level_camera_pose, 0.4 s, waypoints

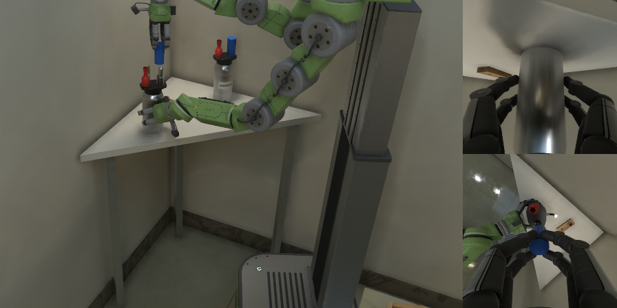R -194 792 1780, -1 100 1, -26 -1 96, 4, tips 19 -10 145, 18 10 145, -18 11 145, -18 -13 145. L -215 1057 1765, -49 54 69, -82 0 -58, 67, tips 18 43 146, 18 -40 147, -18 -40 147, -18 43 147. Base. Camera 1942, 3 57 82, 100 -6 0
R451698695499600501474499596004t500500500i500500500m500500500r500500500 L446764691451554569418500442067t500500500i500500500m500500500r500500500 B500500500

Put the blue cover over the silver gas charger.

R451699694500600500470500595000t499504498i500492497m500491496r500510496 L446764691451553569418500442053t500482498i499530493m499530493r500467493
